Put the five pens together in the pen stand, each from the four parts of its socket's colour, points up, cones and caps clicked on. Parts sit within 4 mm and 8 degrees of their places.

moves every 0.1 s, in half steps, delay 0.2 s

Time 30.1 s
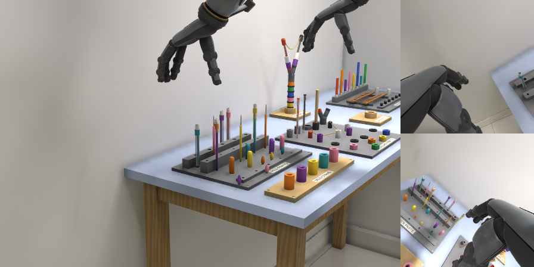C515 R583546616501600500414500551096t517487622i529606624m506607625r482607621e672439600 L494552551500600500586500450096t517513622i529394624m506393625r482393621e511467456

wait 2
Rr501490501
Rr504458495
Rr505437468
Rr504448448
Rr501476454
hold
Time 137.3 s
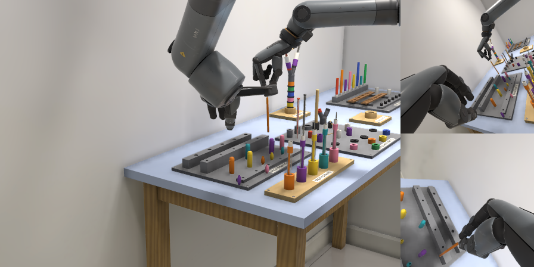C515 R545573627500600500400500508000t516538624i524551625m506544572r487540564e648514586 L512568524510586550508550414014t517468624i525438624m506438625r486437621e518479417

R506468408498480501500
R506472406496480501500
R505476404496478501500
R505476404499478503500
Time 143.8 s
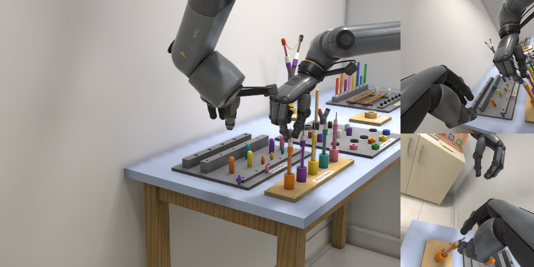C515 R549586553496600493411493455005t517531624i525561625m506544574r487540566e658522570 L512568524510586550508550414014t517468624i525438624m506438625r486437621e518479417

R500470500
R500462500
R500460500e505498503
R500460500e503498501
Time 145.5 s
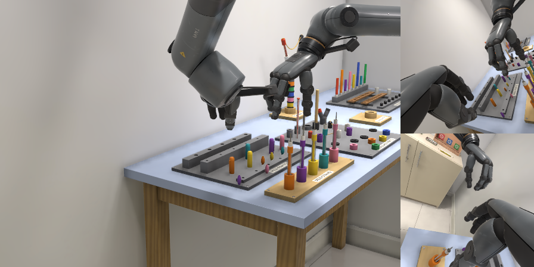C515 R549573553496600493411493455090t517492623i529603624m506593625r487540567e660521572 L512568524510586550508550414014t517468624i525438624m506438625r486437621e518479417

hold
Rm500504500
R499502503t500504501i500498500m500494499
R497508511502500499500t500509502i499492500m500488500
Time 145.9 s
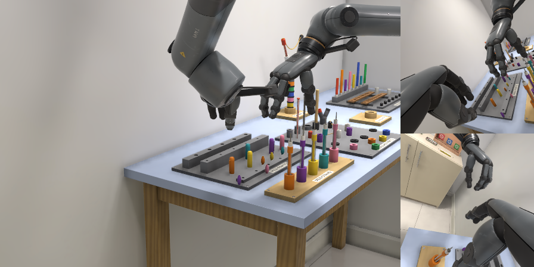C515 R549573553496600493411493455096t517487622i529602625m506607625r487540567e660521572 L512568523510586550508550414014t517468624i525438624m506438625r486437621e518479417

R494514521502502499500t500510502i499490500m500488500
R491520530501504497500t500513501m500488500
R488526535501504497500t500511500i499493499m500488500
R486530542502504499500t500509500i499490500m500488500
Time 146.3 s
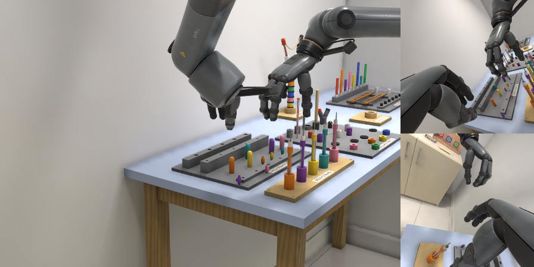C515 R548576557497600494410494456077t517498624i528591625m506593625r487540567e658521573 L512568523510586550508550414014t517468624i525438624m506438625r486437621e518479417

R485532547504504499500t500509500i499490500m500488500
R484534549503506497500t500510500i499489500m500488500
R484538549503506497500t500509500i499489500m500488500
R484542547504506499500t500509500i499488500m500488500
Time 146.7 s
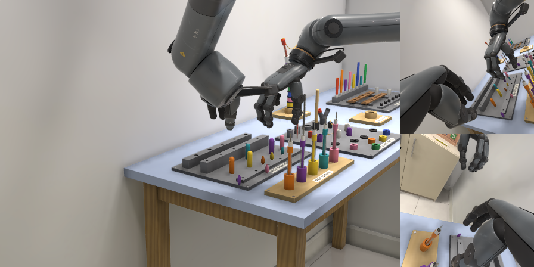C515 R545583567498600496409497459052t517511624i527580625m506578625r487540567e654521575 L512568524510586550508550414014t517468624i525438624m506438625r486437621e518479417

R486544542504504499500t500509500i499488500m500495500
R488546535504504499500t500510500i499493500m500494500
R490546528504504499500t500508500i500498500m500499500
R494544521502504499500t500502499i500497499m500496499r500500499
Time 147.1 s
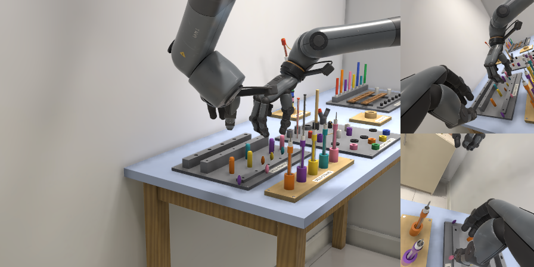C515 R542593576499600498407499462029t517522624i525566625m506567625r487540567e648521576 L512568524510586550508550414014t517468624i525438624m506438625r486437621e518479417

R496538514t500502500i500498500m500498500r500500501
R498534507502502499500t500501500i500498500m500499500r500500501
R499526503t500504500i500499500r500500499
R501520502502502499500i500500499r500500499
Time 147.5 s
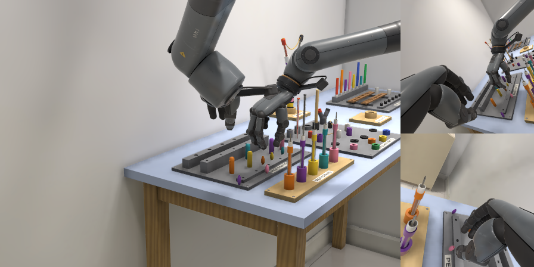C515 R541602579500600499407500464022t517526624i525564625m506564625r487540567e643522575 L512568524510586550508550414014t517468624i525438624m506438625r486437621e518479417

R501512502r500500499
R500506500i500501500r500500501
hold
hold
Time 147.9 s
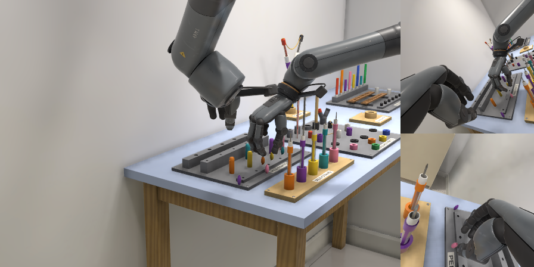C515 R541605580500600500406500465019t517529624i525564624m506564625r487540566e642522575 L512568523510586550508550414014t517468624i525438624m506438625r486437621e518479417

R500512500
R500524500
R500528500
R500528500t500503500i500498500m500497500
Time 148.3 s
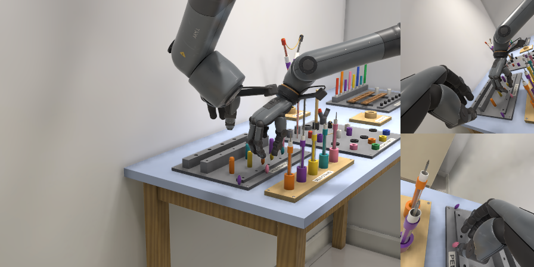C515 R540608580500600500406500465019t517529624i525564625m506564625r487540567e641523574 L512568523510586550508550414014t517468624i525438624m506438625r486437621e518479417

R500530500t500505500i500495500m500495500
R500526500t500505500m500495500
R500516500t500505500i500495500m500495500
Rt500505500i500495500m500495500
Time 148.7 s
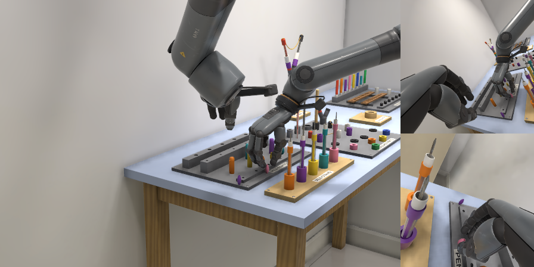C515 R541614580501600500406500465011t517533624i525561625m506560625r487540567e638523573 L512568524510586550508550414014t517468624i525438624m506438625r486437621e518479417

Rt500505500i500495500m500495500
Rt500505500i499495500m500494500
Rt500505500i499495500
Rt500502499i500499499m500499499r500500499
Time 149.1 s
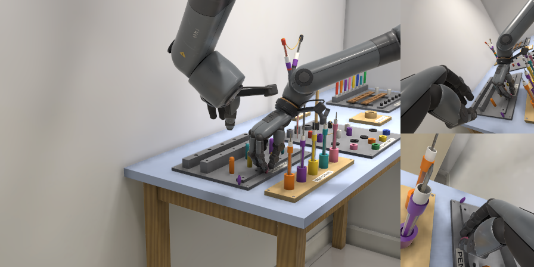C515 R540614580500600500406500465001t517538624i524555625m506554625r487540567e637523573 L512568523510586550508550414014t517468624i525438624m506438625r486437621e518479417

Rm500501499r500500498
hold
hold
hold
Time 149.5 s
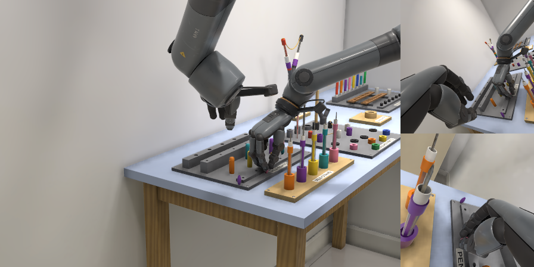C515 R540614580500600500406500465001t517538624i524556624m506555625r487540565e637523573 L512568523510586550508550414014t517468624i525438624m506438625r486437621e518479417

R504480501
R509460503500502500500
R529450512
R548444520498504501500
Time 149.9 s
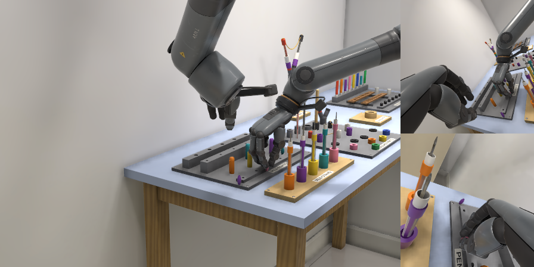C515 R541610580500600500406501466001t517538624i524556624m506555625r487540565e641523574 L512568523510586550508550414014t517468624i525438624m506438625r486437621e518479417

R563442526498506501500
R570442530499506503500e583476511
R575442531499506503500e583470509
R575444531498506501500e581462512
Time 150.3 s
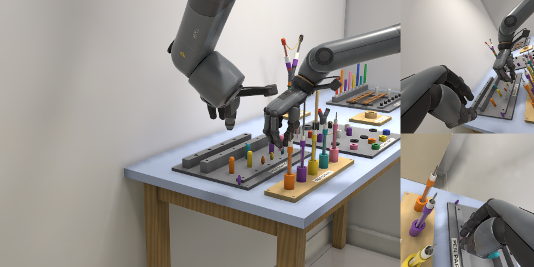C515 R554598585499600500405499469001t517538624i524556624m506555625r487540565e657519577 L512568524510586550508550414014t517468624i525438624m506438625r486437621e518479417

R575446533498506501500e577456511
R577448532498506501500
R575450533498506501500i500498500m500498500r500500499
R573454531498506501500
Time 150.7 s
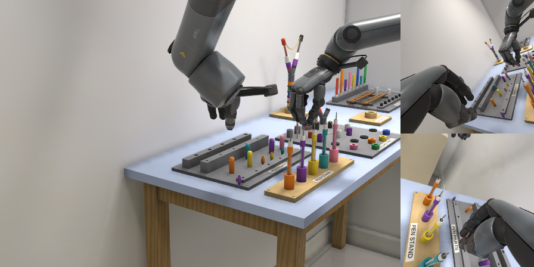C515 R570586592498600499403498474001t517538624i524556624m506555625r487540565e675510579 L512568524510586550508550414014t517468624i525438624m506438625r486437621e518479417

R565464528498506501500m500499499
R553476523m500499499
R539492517500502500500
R523504512500502500500
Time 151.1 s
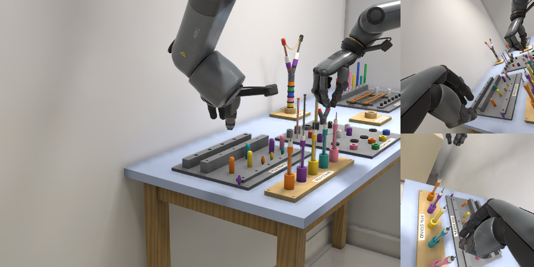C515 R585577598497600498403497478000t517538624i524555625m506554624r487540564e687498579 L512568524510586550508550414014t517468624i525438624m506438625r486437621e518479417

R511506507500502500500
hold
hold
hold
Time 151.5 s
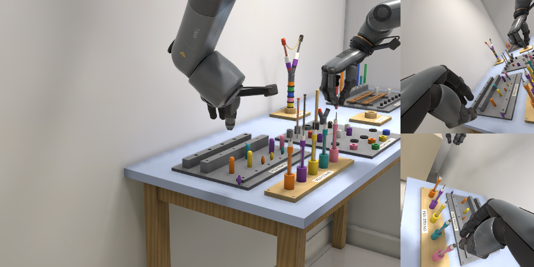C515 R588578600497600498402496479000t517538624i524555625m506554624r487540564e689497579 L512568524510586550508550414014t517468624i525438624m506438625r486437621e518479417

R501506497503500501500
R501510496505500503500
R501512497
R500512500503500501500
R500514500
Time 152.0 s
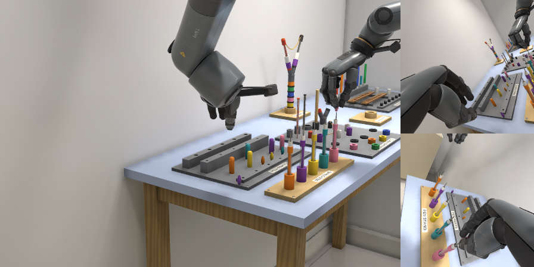C515 R588580599496600501402496479000t517538624i524555625m506554624r487540564e689498578 L512568523510586550508550414014t517468624i525438624m506438625r486437621e518479417

R500516500
R500516500
R500516500
R500514500
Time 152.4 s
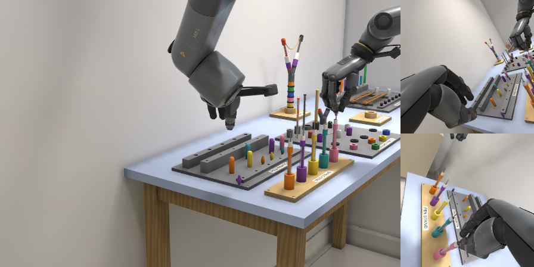C515 R588583599495600501402496479000t517538624i524555625m506554624r487540564e688499577 L512568524510586550508550414014t517468624i525438624m506438625r486437621e518479417

R500512500
R500510500
R500508500
hold
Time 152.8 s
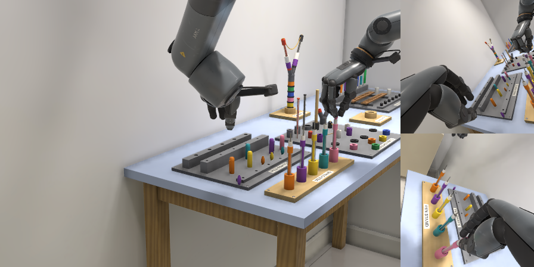C515 R588586599495600501402496479000t517538624i524555625m506554624r487540564e687501577 L512568523510586550508550414014t517468624i525438624m506438625r486437621e518479417

hold
hold
R502502499t501505499i500497499m500498499
R502506499t501510497i500494498m500496498r500501498
R502510499t502514495i499492497m500494497r500500497
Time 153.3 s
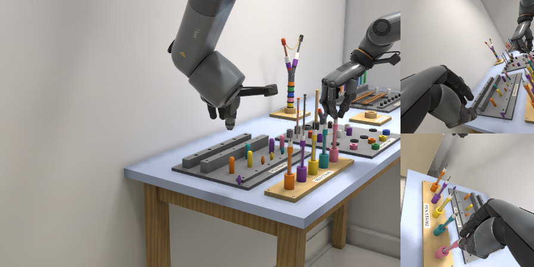C515 R588586599495600501402496479000t517538624i524555625m506554624r487540564e687501577 L512568523510586550508550414014t517468624i525438624m506438625r486437621e518479417

R503512501i499494497r500500497
R504518501t501513495i500494497m500494497r500500497
R504522501r500500497
hold
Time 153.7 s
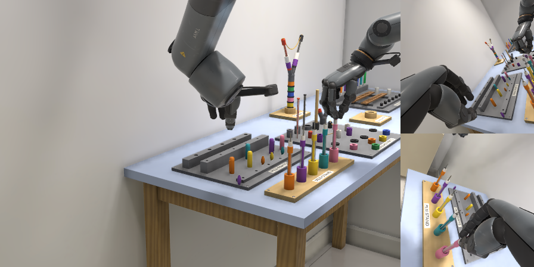C515 R588587599495600501402495479000t517540623i524554624m506554624r487541561e687501577 L512568523510586550508550414014t517468624i525438624m506438625r486437621e518479417

R504518501m500494498r500501498
hold
hold
R504510499t501511496i500494498m500494498r500501499
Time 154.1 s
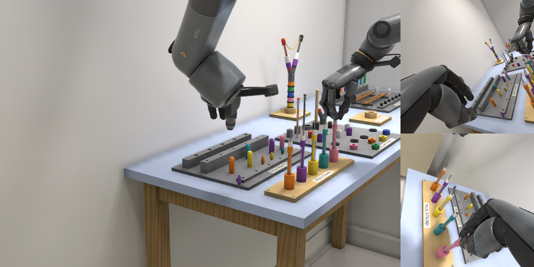C515 R588588600494600502402495479000t517540623i524554624m506554624r487541558e687501577 L513568523510586550508550414014t517468624i525438624m506438625r486437621e518479417

R502502499i500495499
R498494501t501510497m500495498r500501499
R498488501
R500488500t501509497
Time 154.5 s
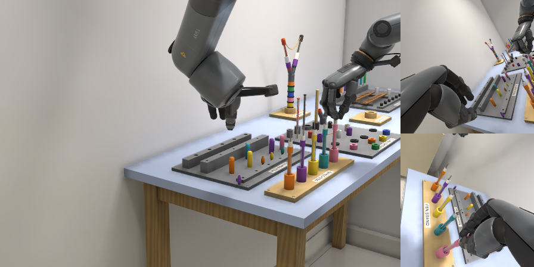C515 R588587599495600501402495479000t517540623i524554624m506554624r486542557e687501577 L512568523510586550508550414014t517468624i525438624m506438625r486437621e518479417

Rt500505498i500496498m500497498
hold
Ri500497499m500497499
hold
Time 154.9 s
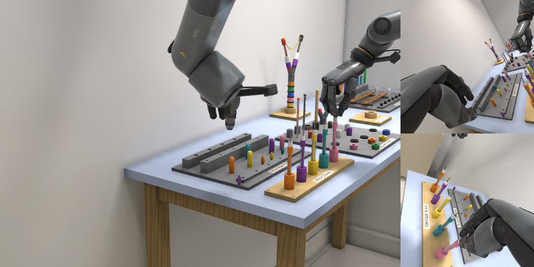C515 R588585599495600501402496479000t517540623i524554624m506554624r486543557e688500577 L512568523510586550508550414014t517468624i525438624m506438625r486437621e518479417

hold
R500508500t500502499i500500499m500500499r500499502
R500514500t500495500i501505500m500506500r500499505
R500512500t499491500i501509500m500510500r500498509
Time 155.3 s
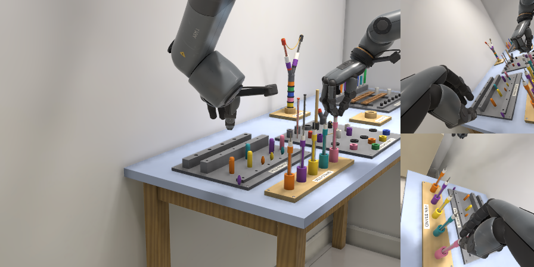C515 R588585599495600501402496479000t517540623i524554625m506554624r486543557e687500577 L512568524510586550508550414014t517468624i525438624m506438625r486437621e518479417

Rt499490501i501509501m500510501
Ri501507500m500508501r500499505
R500498500i500503500m500503500
R500498500t500499500i500501500m500499500
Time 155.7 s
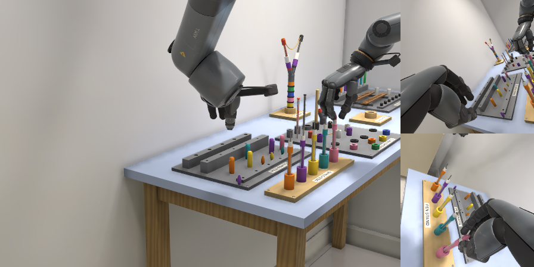C515 R588587599495600501402496479016t516531623i525563625m506564624r487541565e687501577 L512568523510586550508550414014t517468624i525438624m506438625r486437621e518479417

Ri500499500m500499500
Rm500499500
hold
R500496500
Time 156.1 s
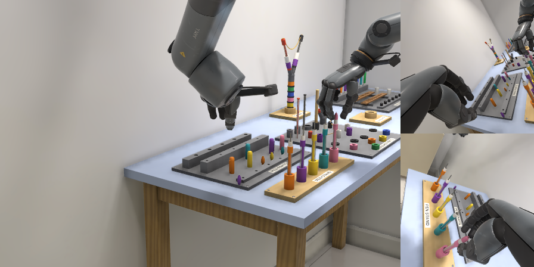C515 R588587599495600501402496479019t516529623i525565625m506564625r487540566e687501577 L512568523510586550508550414014t517468624i525438624m506438625r486437621e518479417

R500480500
R497462499
R484460490
R466470479499502498500
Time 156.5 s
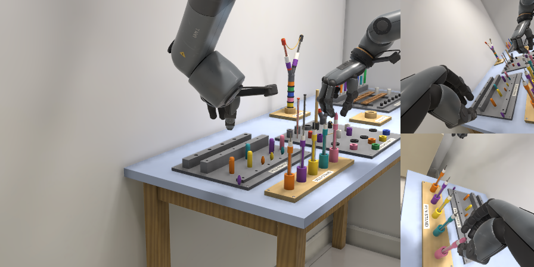C515 R588583599495600501402496479018t516529623i525564624m506564625r487540566e688499577 L512568524510586550508550414014t517468624i525438624m506438625r486437621e518479417

R441484466499504498500
R420496454499504498500e454560481
R412508448499504498500
R409514445499506498500
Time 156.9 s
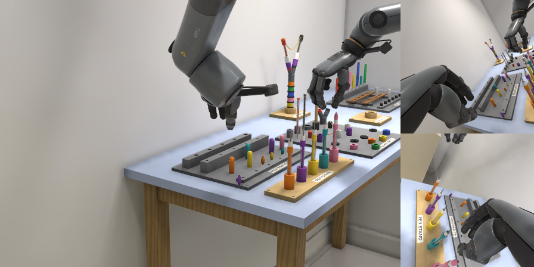C515 R576579593497600501402497481018t516529623i525564624m506564625r487540566e682506576 L513568524510586550508550414014t517468624i525438624m506438625r486437621e518479417

R407516446
R410518447500504500500
R412522446500506500500
R412526446500506500500
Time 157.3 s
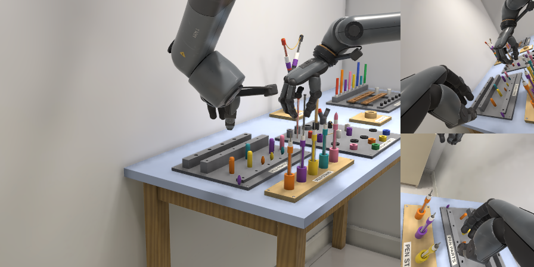C515 R556583581498600500401498484018t516529623i525564624m506564625r487540566e666519571 L512568523510586550508550414014t517468624i525438624m506438625r486437621e518479417

R412530446499504498500
R414532448499504498500
R417540451500504500500
R425548455500504500500
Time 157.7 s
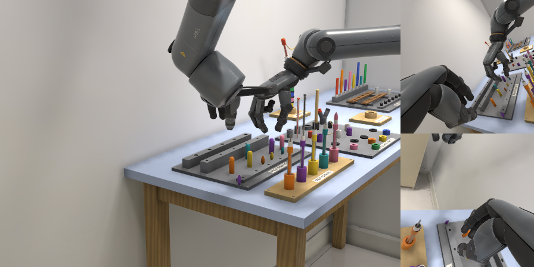C515 R536589569500600500401500488018t516529623i525564624m506564625r487540567e647527564 L512568523510586550508550414014t517468624i525438624m506438625r486437621e518479417

R442552464500504500500
R461554475
R479546488501502502500
R492534496
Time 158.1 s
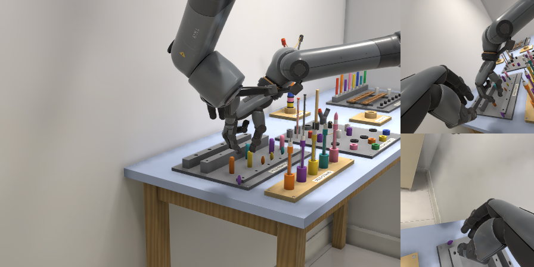C515 R523601561501600500400501490018t516529623i525564624m506564625r487540567e632529557 L512568523510586550508550414014t517468624i525438624m506438625r486437621e518479417

R500518500e494500502
Re500500506
R501500502
hold
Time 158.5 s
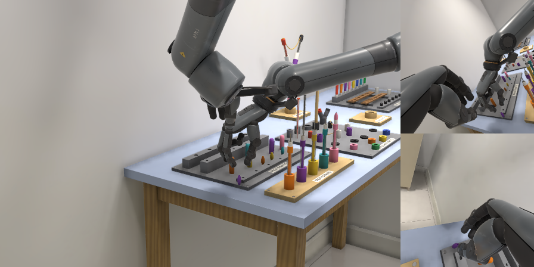C515 R522605561500600500400500491018t516529623i525564624m506564625r487540567e629529557 L512568524510586550508550414014t517468624i525438624m506438625r486437621e518479417

R500502500
R500514500500502500500
R500526500e490496507
R500530500e488494516
R503532501t500502500i500498500m500497500
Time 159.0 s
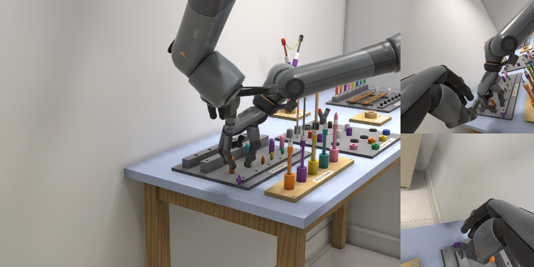C515 R521608560500600500400500492018t516529623i525564624m506564625r487540567e628529557 L512568523510586550508550414014t517468624i525438624m506438625r486437621e518479417

R501532502t500505500i500496500m500495500
R500528500i500496500m500495500
R499516498t500504500i500495500m500495500
Rt500504500i500495500m500495500
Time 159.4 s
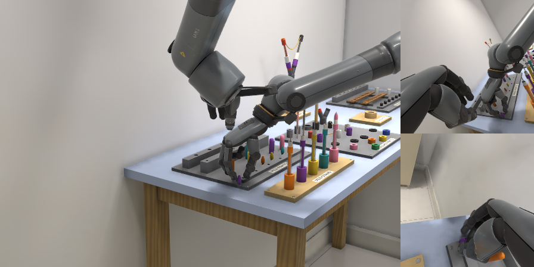C515 R522615561500600500400500492011t516533623i525561625m506560625r487540567e625528558 L512568524510586550508550414014t517468624i525438624m506438625r486437621e518479417

Rt500504500i500495500m500495500
Rt500504500i500495500m500495500
Rt500499500i500495500m500499500
Rt500502499i500499499m500499499
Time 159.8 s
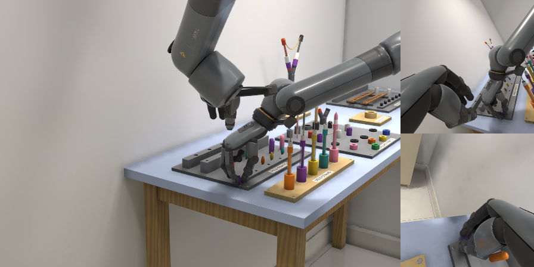C515 R522615561500600500400500492002t516536624i524555625m506555625r487540567e625528557 L512568523510586550508550414014t517468624i525438624m506438625r486437621e518479417

Ri500501499r500500499
Rm500499499r500500498
Ri500501500
hold
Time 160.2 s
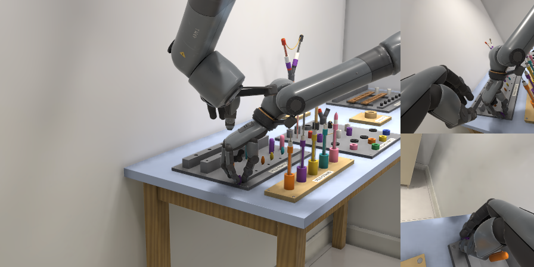C515 R522615561500600500400500492003t516536623i524556624m506555625r487540566e625528557 L512568523510586550508550414014t517468624i525438624m506438625r486437621e518479417

R502496499
R502480499500498500500
R504458501500494500500
R515436501501490502500
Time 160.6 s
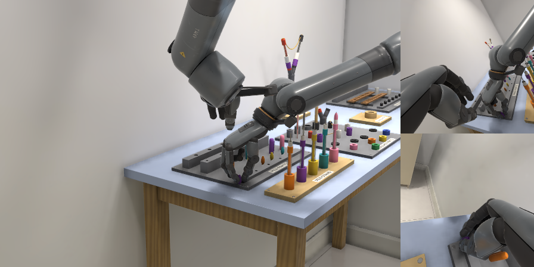C515 R522614561500600500400500491003t517536623i524556624m506555625r487540565e626528558 L512568523510586550508550414014t517468624i525438624m506438625r486437621e518479417

R530422503503484501500
R549420503503480501500
R564424503501476502500
R575432506501474504500
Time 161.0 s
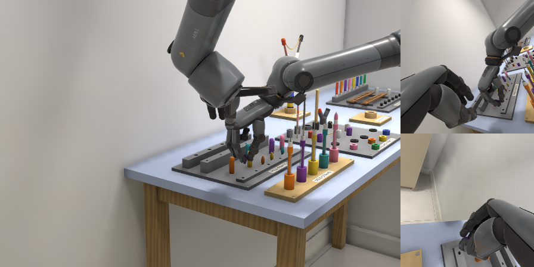C515 R528598561498600502402499481003t517536623i524556624m506555625r487540565e638527566 L512568523510586550508550414014t517468624i525438624m506438625r486437621e518479417

R580436506503472503500
R583442505503472501500
R582450506503474501500
R573462506501478502500
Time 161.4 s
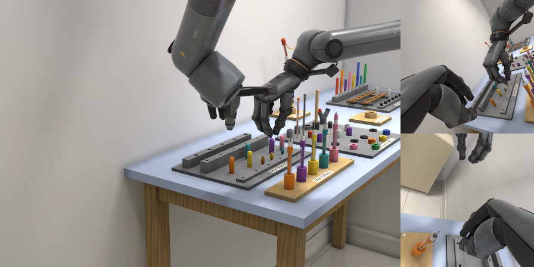C515 R545584562495600503408497461003t517536623i524556624m506555625r487540565e655519578 L512568524510586550508550414014t517468624i525438624m506438625r486437621e518479417

R561474506501482502500
R544490505501486502500
R526504502500490500500
R511508503
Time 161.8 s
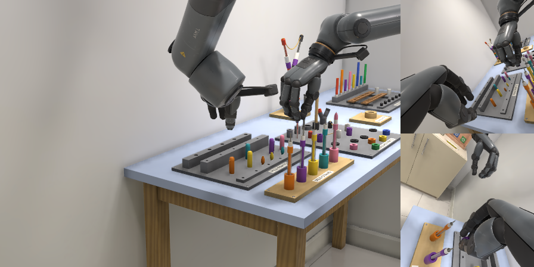C515 R558578563493600504414496449003t517536623i524556624m506555625r487540565e666509585 L512568524510586550508550414014t517468624i525438624m506438625r486437621e518479417

hold
hold
hold
R502506499503500495500
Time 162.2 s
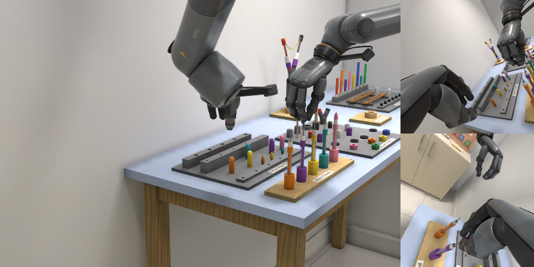C515 R560579564493600503415496447003t517536623i524556624m506555625r487540565e667507586 L512568524510586550508550414014t517468624i525438624m506438625r486437621e518479417

R500512500503500491500
R497512499501500491500
R497512499
R500514500
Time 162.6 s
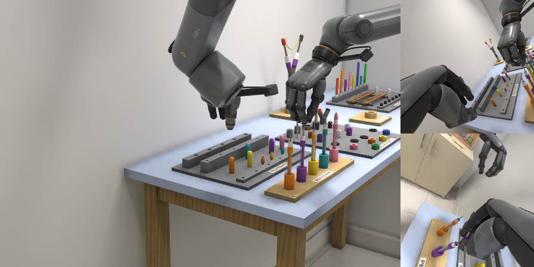C515 R560581564498600505415501447003t517536623i524556624m506555625r487540565e665509586 L512568523510586550508550414014t517468624i525438624m506438625r486437621e518479417

R502514499
R502516499
R500518500
R498514501
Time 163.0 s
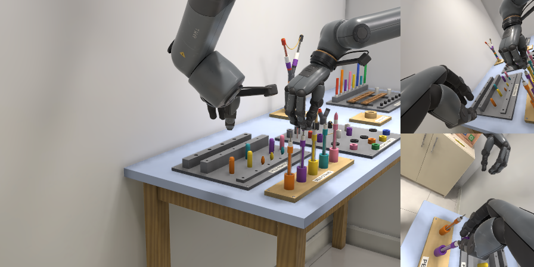C515 R560584564498600505415501447003t517536623i524556624m506555625r487540565e664510585 L512568523510586550508550414014t517468624i525438624m506438625r486437621e518479417

R498510501
R500508500
R502508499
hold
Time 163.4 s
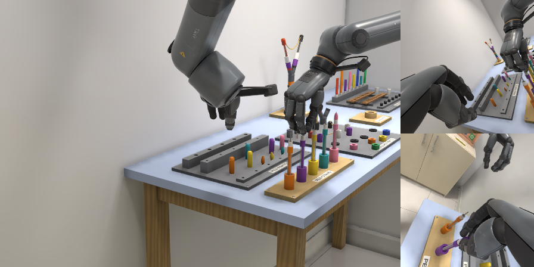C515 R560587564498600505415501447003t517536623i524556624m506555625r487540565e663510585 L512568524510586550508550414014t517468624i525438624m506438625r486437621e518479417

R500502500
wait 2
R500502500t500503499i500498499m500498499
R503506501t501508498i500496499m500496499r500500498
R503510501t501513496i500494498m500494497r500500497
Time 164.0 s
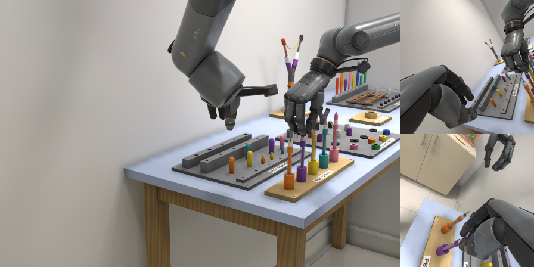C515 R560587564498600505415501447003t517536623i524556624m506555624r487540565e663511585 L512568523510586550508550414014t517468624i525438624m506438625r486437621e518479417

R503512501t501514495m500493497
R504516501t501512496i500495498r500500497
R505518503500500500500r500500497
R505518503
